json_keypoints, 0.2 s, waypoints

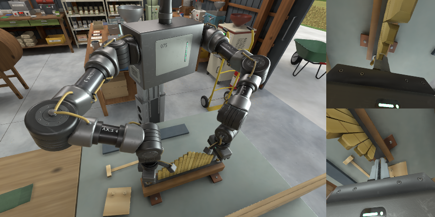R 441 -329 127, 0 0 -100, 80 -61 0, 5. L 525 -19 103, 0 0 -100, -96 28 0, 0. Base. Camera 680 -451 769, -60 43 -67, 57 82 3
{"right": {"points": [440.5, -329.2, 247.3, 430.9, -321.8, 127.3, 450.4, -336.7, 127.3]}, "left": {"points": [524.4, -18.6, 223.3, 515.0, -16.0, 103.3, 534.1, -21.7, 103.4]}, "base": [0.0, 0.0, 0.000]}

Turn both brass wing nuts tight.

{"right": {"points": [435.6, -342.6, 249.2, 411.1, -336.9, 129.1, 460.5, -348.2, 129.2]}, "left": {"points": [515.9, -0.9, 228.7, 505.8, 1.7, 108.7, 525.3, -4.0, 108.7]}}
